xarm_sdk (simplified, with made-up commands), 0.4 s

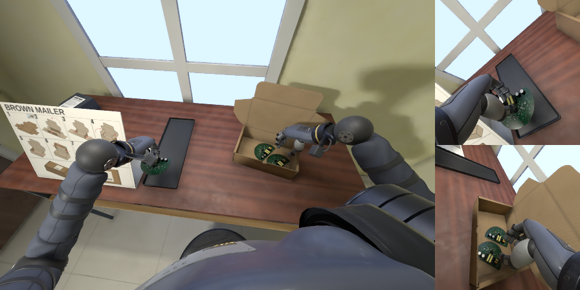R 361 -356 933, 1 0 -100, 94 35 1, 32, tips 15 24 124, 21 70 125, 4 70 125, -13 71 122, -27 72 109. L 453 123 935, 2 -1 -100, -92 40 -2, 15, tips 15 -33 124, 20 -63 126, 4 -63 125, -13 -58 121, -27 -59 109. Base. Head -16 54. Camera 121 -20 1406, 56 -16 -81, -28 -96 0
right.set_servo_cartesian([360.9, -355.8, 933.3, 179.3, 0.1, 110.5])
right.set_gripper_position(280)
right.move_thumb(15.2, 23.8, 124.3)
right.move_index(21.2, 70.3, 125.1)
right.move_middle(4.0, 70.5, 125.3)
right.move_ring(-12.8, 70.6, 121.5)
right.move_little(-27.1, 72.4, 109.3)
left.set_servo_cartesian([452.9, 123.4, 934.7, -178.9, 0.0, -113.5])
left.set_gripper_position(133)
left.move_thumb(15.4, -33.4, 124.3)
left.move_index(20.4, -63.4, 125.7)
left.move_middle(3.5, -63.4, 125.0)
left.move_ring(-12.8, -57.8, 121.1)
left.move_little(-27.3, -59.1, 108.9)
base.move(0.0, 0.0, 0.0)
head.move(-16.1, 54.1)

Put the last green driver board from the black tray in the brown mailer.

right.set_servo_cartesian([359.5, -357.3, 933.2, 179.2, 0.1, 110.5])
right.set_gripper_position(286)
right.move_thumb(15.1, 23.7, 124.2)
right.move_middle(4.1, 70.1, 125.2)
right.move_little(-27.1, 72.5, 109.3)
left.set_servo_cartesian([452.4, 121.6, 934.5, -178.9, 0.0, -113.5])
left.set_gripper_position(2)
left.move_thumb(16.4, -50.0, 118.1)
left.move_index(20.1, -52.7, 122.6)
left.move_middle(3.8, -58.6, 123.2)
left.move_ring(-12.6, -56.2, 120.6)
left.move_little(-27.3, -59.0, 108.9)
base.move(-10.2, 0.7, -8.0)
